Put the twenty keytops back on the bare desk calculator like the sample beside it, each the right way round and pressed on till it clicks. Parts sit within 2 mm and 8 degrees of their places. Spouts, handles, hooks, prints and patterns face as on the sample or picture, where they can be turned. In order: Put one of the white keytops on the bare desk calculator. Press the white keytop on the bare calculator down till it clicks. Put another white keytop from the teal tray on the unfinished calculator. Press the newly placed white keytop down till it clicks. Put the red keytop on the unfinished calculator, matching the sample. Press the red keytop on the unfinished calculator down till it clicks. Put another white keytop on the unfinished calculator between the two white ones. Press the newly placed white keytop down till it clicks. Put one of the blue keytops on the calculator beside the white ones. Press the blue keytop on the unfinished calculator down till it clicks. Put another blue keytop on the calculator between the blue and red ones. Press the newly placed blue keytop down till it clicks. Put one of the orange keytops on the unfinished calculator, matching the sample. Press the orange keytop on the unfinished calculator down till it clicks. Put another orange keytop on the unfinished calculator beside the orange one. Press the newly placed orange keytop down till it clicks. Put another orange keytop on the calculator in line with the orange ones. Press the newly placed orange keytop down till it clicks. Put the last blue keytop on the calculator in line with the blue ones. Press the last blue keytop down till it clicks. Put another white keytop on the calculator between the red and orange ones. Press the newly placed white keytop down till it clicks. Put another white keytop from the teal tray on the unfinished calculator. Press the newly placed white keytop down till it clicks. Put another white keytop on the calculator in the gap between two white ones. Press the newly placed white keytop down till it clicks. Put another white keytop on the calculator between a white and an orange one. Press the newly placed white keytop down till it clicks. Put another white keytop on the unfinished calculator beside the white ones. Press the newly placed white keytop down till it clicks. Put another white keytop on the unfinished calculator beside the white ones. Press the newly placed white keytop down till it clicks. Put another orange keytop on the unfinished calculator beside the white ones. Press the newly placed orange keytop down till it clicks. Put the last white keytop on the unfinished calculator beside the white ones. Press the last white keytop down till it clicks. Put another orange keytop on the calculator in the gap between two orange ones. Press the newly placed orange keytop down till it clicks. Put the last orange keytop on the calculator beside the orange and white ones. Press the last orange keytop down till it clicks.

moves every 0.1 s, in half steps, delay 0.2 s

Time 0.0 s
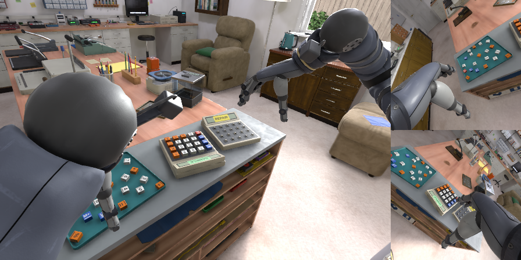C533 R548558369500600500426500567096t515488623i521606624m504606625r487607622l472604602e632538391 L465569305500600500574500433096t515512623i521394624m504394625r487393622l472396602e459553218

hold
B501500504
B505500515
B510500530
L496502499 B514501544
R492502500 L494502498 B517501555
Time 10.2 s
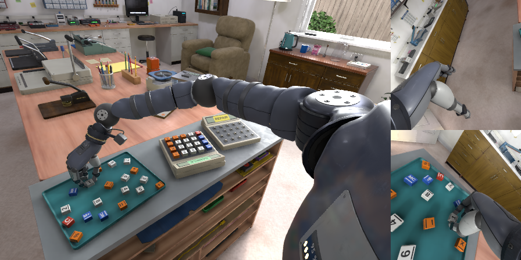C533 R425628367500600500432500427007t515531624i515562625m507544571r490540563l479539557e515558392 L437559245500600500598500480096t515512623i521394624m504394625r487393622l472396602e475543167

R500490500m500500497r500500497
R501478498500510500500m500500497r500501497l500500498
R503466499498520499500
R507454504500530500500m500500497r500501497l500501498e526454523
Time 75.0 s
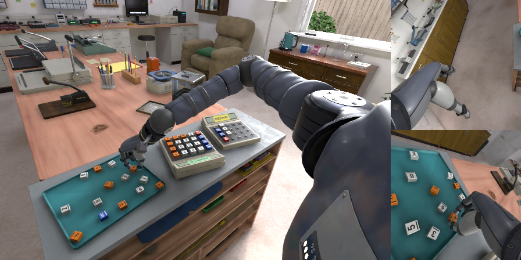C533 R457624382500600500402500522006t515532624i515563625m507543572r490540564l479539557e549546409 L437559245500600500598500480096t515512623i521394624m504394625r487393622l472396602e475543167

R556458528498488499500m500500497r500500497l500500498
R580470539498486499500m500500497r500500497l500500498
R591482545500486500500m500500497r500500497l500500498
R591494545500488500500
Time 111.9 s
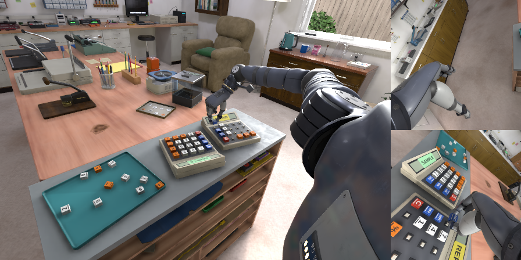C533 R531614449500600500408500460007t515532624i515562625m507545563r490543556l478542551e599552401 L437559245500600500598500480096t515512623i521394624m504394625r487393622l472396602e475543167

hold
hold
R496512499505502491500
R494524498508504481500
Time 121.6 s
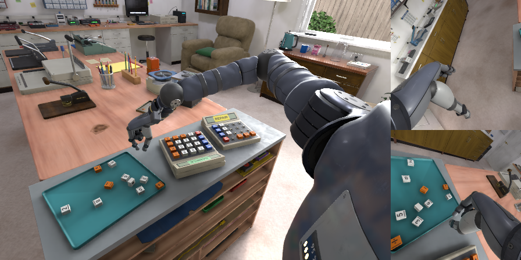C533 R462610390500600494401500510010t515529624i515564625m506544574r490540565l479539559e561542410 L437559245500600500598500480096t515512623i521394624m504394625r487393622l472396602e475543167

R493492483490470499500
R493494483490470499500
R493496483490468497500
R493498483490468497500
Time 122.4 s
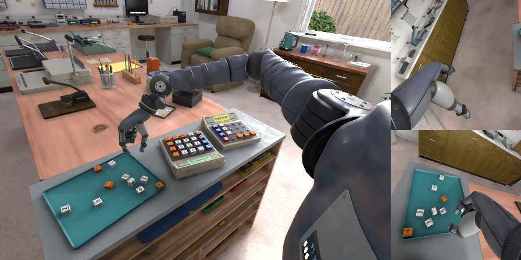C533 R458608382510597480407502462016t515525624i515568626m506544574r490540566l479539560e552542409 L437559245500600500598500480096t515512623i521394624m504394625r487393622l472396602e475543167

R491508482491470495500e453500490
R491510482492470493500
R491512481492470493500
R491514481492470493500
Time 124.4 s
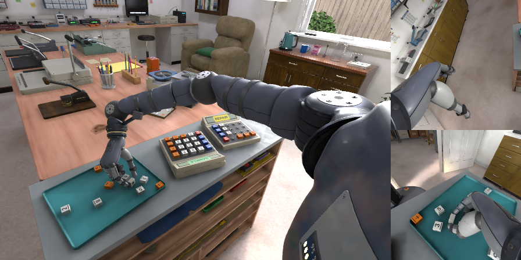C533 R457627369544588483459503409014t515526624i515567626m506544574r490540566l479539560e514556393 L437559245500600500598500480096t515512623i521394624m504394625r487393622l472396602e475543167

Rt500505500i501495500
Rt500501499i500498499
R500500500t500506498i501494498m500500499r500500499l500500499
Rt501510497i501490497m500500497r500500497l500500497
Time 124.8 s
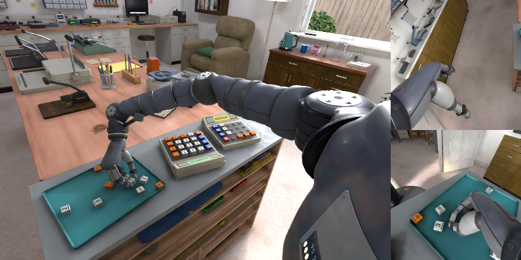C533 R457627368544588483459503409008t515530625i515563626m506544574r490540566l479539560e515556393 L437559245500600500598500480096t515512623i521394624m504394625r487393622l472396602e475543167

Rt501512497i502489497l501500497
Rm500500497r500500497
R500498500m500500497r500500497l501501497
R500496500i501489497m500500497
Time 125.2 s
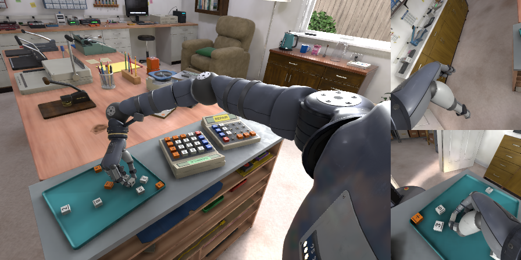C533 R457627368544588483459503409007t515531624i516562625m506544571r490540563l479539557e515556393 L437559245500600500598500480096t515512623i521394624m504394625r487393622l472396602e475543167

R500490500m500500497r500500497
R500484500m500500497r500500497l500500498
R500478500503502503500
R501472498507504513500m500500497r500501497l500500498
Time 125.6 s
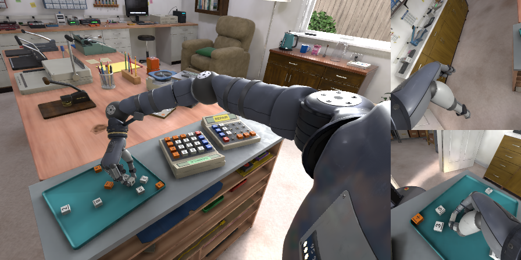C533 R457625369544588483459503409007t515531624i515562626m506544568r490540560l479540554e515555393 L437559245500600500598500480096t515512623i521394624m504394625r487393622l472396602e475543167

R503474497509506519500
R504484493511508526500m500500497l500501498
R503494490513510531500
R501496490515510532500m500501498r500501499
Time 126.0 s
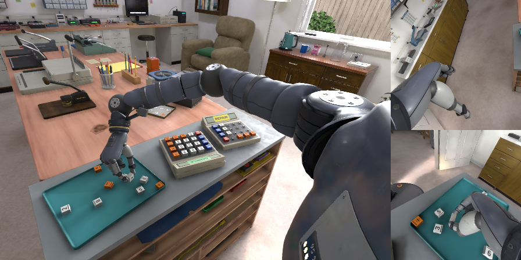C533 R457621368531594488455503411007t515531624i515562626m506544565r490541557l479540552e524550399 L437559245500600500598500480096t515512623i521394624m504394625r487393622l472396602e475543167

R501498490516510530500
R501500490518510531500
R501502490518508531500r499501499l500501500
R504502489518508531500e540484514
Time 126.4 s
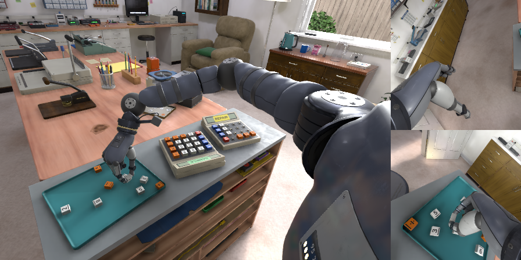C533 R456621366508600499448503415007t515531624i515562626m506545563r490542557l478541551e535548405 L437559245500600500598500480096t515512623i521394624m504394625r487393622l472396602e475543167

R504502489518510531500
R501504490518510531500
R501506490518510529500
R501506490521508527500
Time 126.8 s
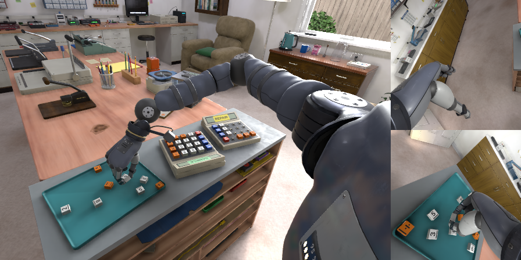C533 R455621364483598514441502420007t515531624i515562626m506545563r490543556l478542551e543545407 L437559245500600500598500480096t515512623i521394624m504394625r487393622l472396602e475543167

R502506488521508527500
R500506487521508527500
R499508489521508527500
R499508491521510527500
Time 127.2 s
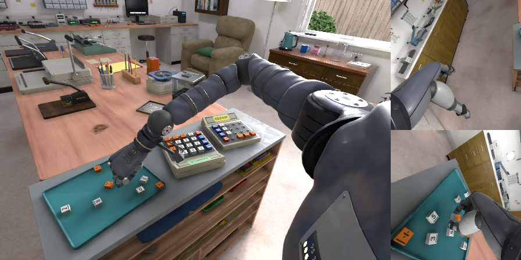C533 R455622362466589530436501423007t515531624i515562626m506545563r490543556l478542551e546546408 L437559245500600500598500480096t515512623i521394624m504394625r487393622l472396602e475543167

R499508491521510527500
R498508493520508523500
R497508495516506517500
R499514497
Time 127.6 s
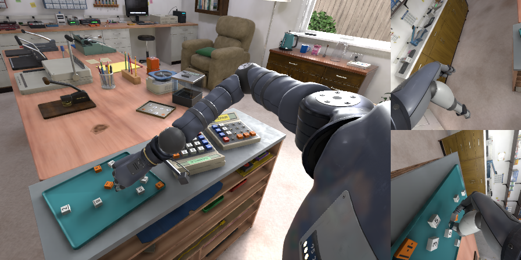C533 R454624361455578544431500427007t515531624i515562626m506545563r490543556l478542551e546554407 L437559245500600500598500480096t515512623i521394624m504394625r487393622l472396602e475543167

R500518500
R500516500
R500510500
R503506499
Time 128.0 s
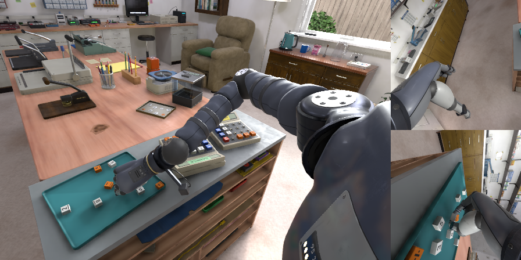C533 R454627361452575547430500428007t515531624i515562626m506545563r490543556l478542551e546557407 L437559245500600500598500480096t515512623i521394624m504394625r487393622l472396602e475543167

R503504499
R503504499
R503504499t501507498i501493498
Rt500502500i500498500
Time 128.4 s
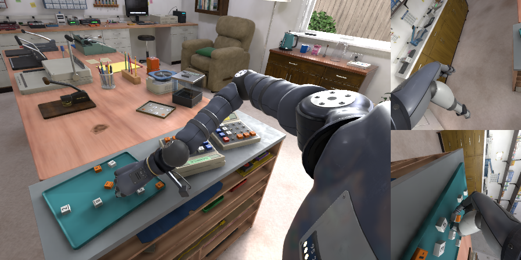C533 R454628360452575547430500428007t515531624i515562626m506545563r490543556l478542551e546557407 L437559245500600500598500480096t515512623i521394624m504394625r487393622l472396602e475543167

R501502498t500499500i500501500
R501500498t500498500i500502500
R500496500t500497500i500503500
R500488500t500495500i500505500m500500501r500500501l500500501
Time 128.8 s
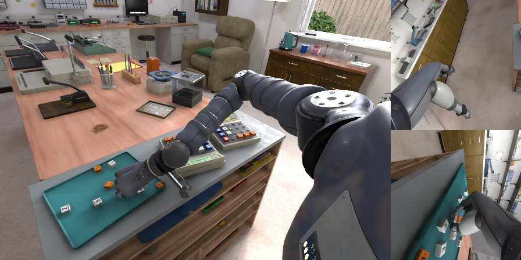C533 R455628360452575547430500428010t515529624i515564626m506545563r490543556l478542551e545558407 L437559245500600500598500480096t515512623i521394624m504394625r487393622l472396602e475543167

R500478500498500499500t500497500i500503500m500500502r500498502
R499470502494500494500t500499500m500498506r500498506l501498505
R497470503486500485500m500499504r500500504l501499503
R496478505480500477500m500499507r500500503l501498505
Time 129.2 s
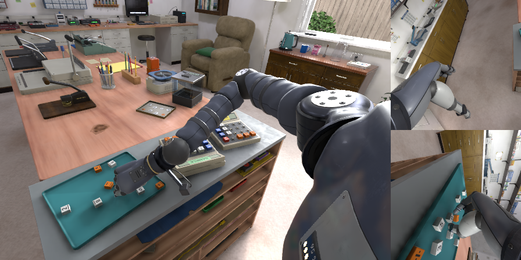C533 R455624360454576545430500428015t515526624i515568626m506545565r490541558l478541553e546555407 L437559245500600500598500480096t515512623i521394624m504394625r487393622l472396602e475543167

R494484505475500473500m500500505r500500502l500499504
R494486505473500473500m500500505
R494488505473500473500r500500502l501499502
R494488505475500473500m500500502r500500502l501500501
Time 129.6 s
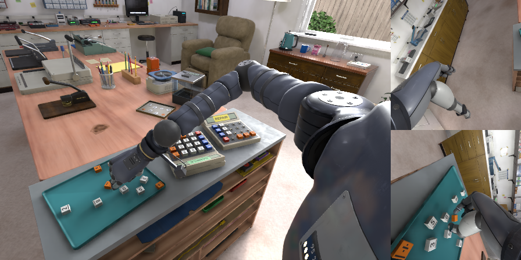C533 R454620361471591528430500428014t515527624i515568626m506544573r490541563l478539558e545548408 L437559245500600500598500480096t515512623i521394624m504394625r487393622l472396602e475543167

R494490505475500473500r500500502l501500501
R494490505473500473500r500500502
R494492505475500473500
R497494503477500478500
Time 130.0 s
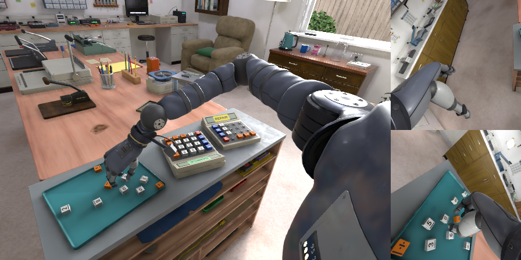C533 R453619361490599510430500428014t515527624i515568626m506543574r490541565l479539559e542545407 L437559245500600500598500480096t515512623i521394624m504394625r487393622l472396602e475543167

R498498499482500484500r500499501
R500500500490500491500
hold
hold
